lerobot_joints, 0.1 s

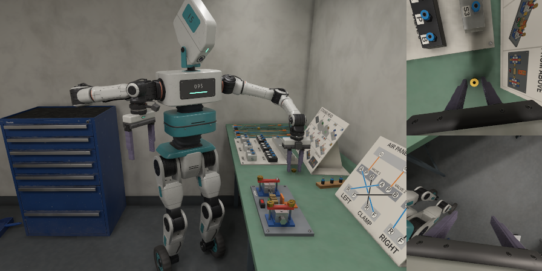R joints 94 83 -84 123 -84 98 15, 345 -369 209, 0 0 -100, 44 -90 0, 100. L joints 63 59 -79 88 -103 78 -1, 473 373 15, 0 0 -100, 50 87 0, 42. Torso joints 394. Base. Camera 1406 -656 602, -84 45 -29, 48 88 -2
{"right_j1.pos": 94.3, "right_j2.pos": 83.2, "right_j3.pos": -84.5, "right_j4.pos": 123.3, "right_j5.pos": -84.2, "right_j6.pos": 97.9, "right_j7.pos": 14.7, "right_grip.pos": 78, "left_j1.pos": 63.3, "left_j2.pos": 59.2, "left_j3.pos": -79.0, "left_j4.pos": 87.9, "left_j5.pos": -103.1, "left_j6.pos": 77.6, "left_j7.pos": -1.1, "left_grip.pos": 33, "t1.pos": 393.9, "forward.pos": 0.0, "left.pos": 0.0, "turn_left.pos": 0.0}

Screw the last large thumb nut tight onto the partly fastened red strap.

{"right_j1.pos": 94.3, "right_j2.pos": 83.2, "right_j3.pos": -84.5, "right_j4.pos": 123.3, "right_j5.pos": -84.2, "right_j6.pos": 97.9, "right_j7.pos": 14.7, "right_grip.pos": 78, "left_j1.pos": 63.3, "left_j2.pos": 59.2, "left_j3.pos": -79.0, "left_j4.pos": 88.0, "left_j5.pos": -103.2, "left_j6.pos": 77.6, "left_j7.pos": -1.1, "left_grip.pos": 10, "t1.pos": 393.9, "forward.pos": 0.0, "left.pos": 0.0, "turn_left.pos": 0.0}
